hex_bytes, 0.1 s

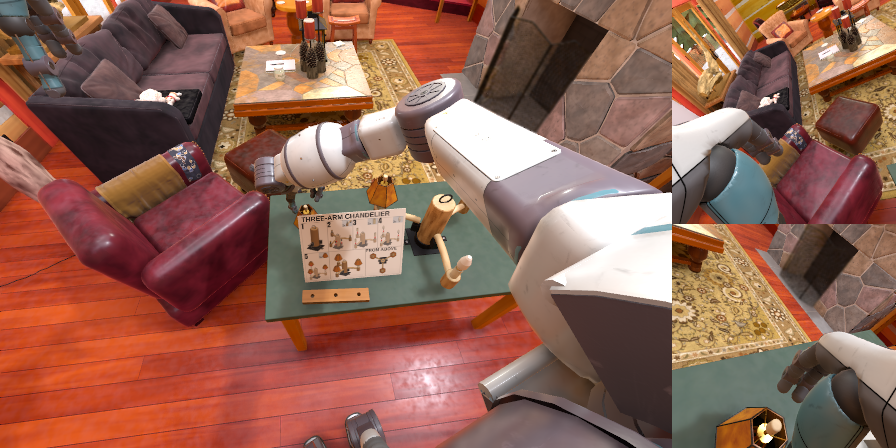R -113 739 638, 0 100 -1, 73 0 68, 72, tips 21 12 153, 34 104 154, 9 104 155. L -411 176 426, 0 100 0, 41 0 -91, 119, tips 22 14 152, 30 -130 154, 6 -130 154. Base. Camera 1511, 0 81 59, 100 0 0

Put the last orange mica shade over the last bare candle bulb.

7F980C85A7ED8157E26CE80082A8008007EB8008017E67FF800800800800800800000800800800800800800800800800800800800
